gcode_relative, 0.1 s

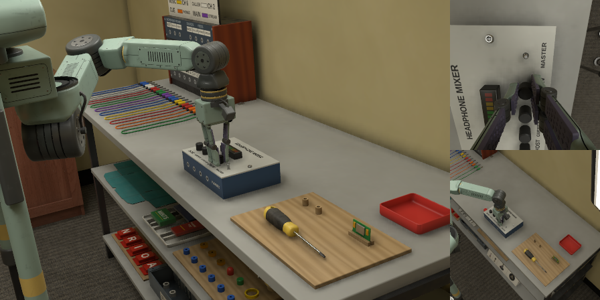R 609 -2 79, 0 0 -100, -100 5 0, 18. Base. Camera -8 -1182 576, 44 83 -34, 86 -50 -8

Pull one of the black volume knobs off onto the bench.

G91 G1 X0.0 Y-0.7 Z0.9 A2.6 B-0.2 C0.0 S9.9
